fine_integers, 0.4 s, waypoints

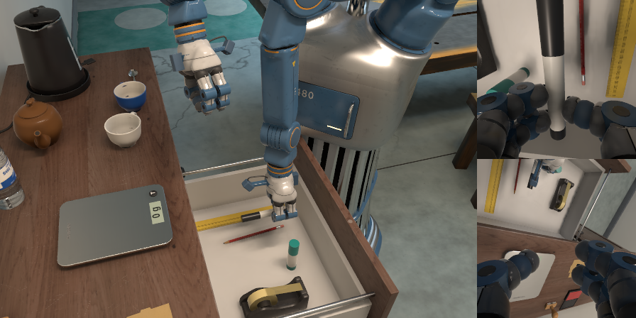R 438 -150 451, 26 37 -89, 37 82 44, 34, tips 0 -29 116, 15 27 117, -15 27 117. L 353 -12 125, 10 9 -99, -70 -70 -14, 9, tips 0 16 106, 15 -16 109, -15 -16 109. Camera 1005 245 919, -65 -37 -67, -49 87 -1
43802,-14976,45116,6332,28275,6379,3387,0,-2900,11618,1524,2747,11712,-1524,2747,11712,35313,-1196,12528,-27826,11548,-895,948,0,1596,10613,1539,-1606,10925,-1500,-1618,10921

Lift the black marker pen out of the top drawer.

40014,-8232,35429,9726,25054,9803,3443,0,-2916,11625,1524,2774,11771,-1525,2774,11771,38038,1565,21228,-31433,12868,1854,0,0,555,9805,1538,-574,10229,-1500,-588,10227
